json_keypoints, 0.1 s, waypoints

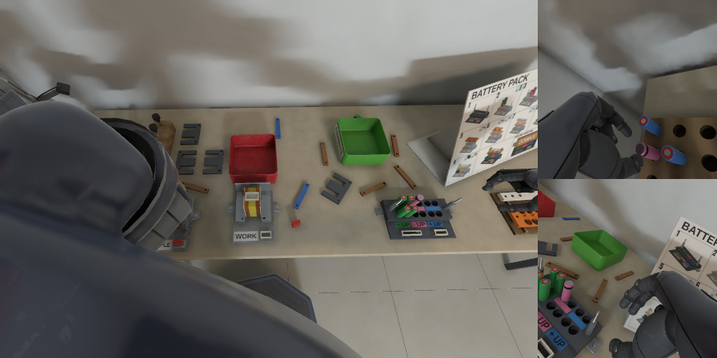R 614 -302 993, -8 32 -94, 55 80 23, 40, tips 15 19 125, 24 74 126, 6 74 125, -10 40 66, -21 39 60. L 165 869 945, 0 0 -100, -38 -93 0, 13, tips 15 -27 124, 15 -67 125, 6 -43 74, -10 -40 66, -21 -39 60. Base. Head 34 60. Camera 88 38 1527, 41 27 -87, 55 -83 0
{"right": {"points": [623.7, -340.7, 1105.7, 597.5, -325.7, 985.8, 630.4, -277.7, 999.4], "thumb": [15.2, 19.5, 124.6], "index": [23.7, 74.4, 125.7], "middle": [5.9, 73.9, 125.3], "ring": [-9.6, 39.9, 66.4], "little": [-21.4, 39.1, 60.1]}, "left": {"points": [165.3, 868.7, 1065.1, 158.8, 853.1, 945.1, 171.4, 883.9, 945.0], "thumb": [14.8, -26.9, 124.4], "index": [15.0, -67.1, 125.1], "middle": [6.5, -43.2, 74.0], "ring": [-9.6, -40.3, 65.6], "little": [-21.2, -38.7, 59.5]}, "base": [0.0, 0.0, 0.000], "head": [0.586, 1.056]}

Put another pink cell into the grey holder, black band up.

{"right": {"points": [623.3, -340.8, 1105.8, 597.3, -325.9, 985.9, 630.7, -278.6, 999.2], "thumb": [15.2, 19.0, 124.5], "index": [23.8, 74.2, 125.7], "middle": [5.9, 74.1, 125.4], "ring": [-9.6, 39.9, 66.5], "little": [-20.6, 38.9, 59.7]}, "left": {"points": [165.7, 866.5, 1064.2, 159.4, 851.3, 944.3, 171.7, 881.4, 944.2], "thumb": [14.9, -26.8, 124.4], "index": [14.9, -67.1, 125.0], "middle": [6.1, -43.3, 73.1], "ring": [-9.8, -39.4, 64.9], "little": [-21.0, -38.7, 59.5]}, "base": [-0.1, 0.1, 0.000], "head": [0.601, 1.048]}
